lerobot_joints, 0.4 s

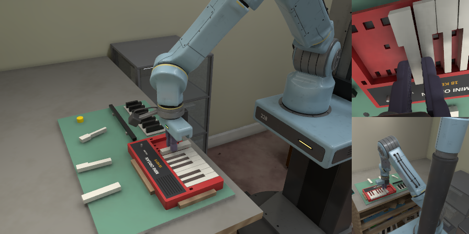R joints -22 45 -29 105 21 45 141, 570 23 56, 0 1 -100, -2 100 1, 12. Torso joints 524. Base. Camera 855 626 514, -39 -78 -49, -90 44 0
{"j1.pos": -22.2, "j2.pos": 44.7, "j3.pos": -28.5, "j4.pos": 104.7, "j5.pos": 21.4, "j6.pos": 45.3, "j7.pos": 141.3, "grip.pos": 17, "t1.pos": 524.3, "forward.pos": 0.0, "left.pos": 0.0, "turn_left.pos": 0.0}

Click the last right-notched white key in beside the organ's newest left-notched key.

{"j1.pos": -21.6, "j2.pos": 45.7, "j3.pos": -27.7, "j4.pos": 104.8, "j5.pos": 22.8, "j6.pos": 43.9, "j7.pos": 140.8, "grip.pos": 0, "t1.pos": 524.3, "forward.pos": 0.0, "left.pos": 0.1, "turn_left.pos": 0.0}
